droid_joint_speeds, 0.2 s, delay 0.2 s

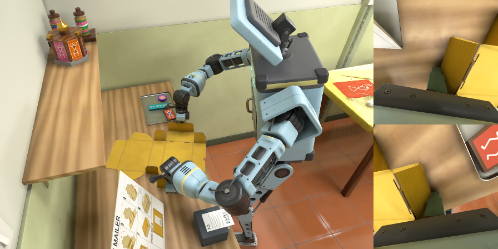R joints 67 32 -83 91 67 -72 57, 438 -126 13, -1 16 -99, 1 -99 -16, 0. L joints 61 52 -75 94 72 -69 42, 430 286 13, 0 -16 -99, 3 -99 16, 0. Torso joints 505. Base. Camera 297 1010 1095, 7 -74 -67, -100 -9 0

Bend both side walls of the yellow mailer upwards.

[0.08, 0.04, 0.05, 0.16, 0.05, -0.13, 0.09, 1.00, 0.08, 0.07, 0.05, 0.17, 0.04, -0.13, 0.08, 1.00, 0.000, 0.000, 0.000, 0.00]
